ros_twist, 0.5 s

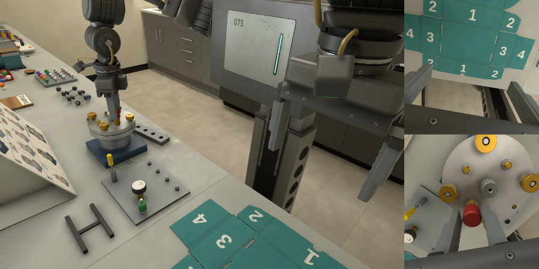R 448 -240 161, 0 0 -100, -60 -80 0, 31. L 424 345 323, 0 0 -100, 0 -100 0, 110. Base. Camera 697 438 517, -56 -63 -53, -76 65 3

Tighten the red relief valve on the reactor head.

right_twist: {linear: {x: -0.001, y: 0.000, z: 0.000}, angular: {x: 0.00, y: 0.00, z: 2.24}}
right_gripper: {position: 0.031}
left_twist: {linear: {x: 0.000, y: 0.000, z: 0.000}, angular: {x: 0.00, y: 0.00, z: 0.00}}
left_gripper: {position: 0.110}
cmd_vel: {linear: {x: 0.000, y: 0.000}, angular: {z: 0.000}}
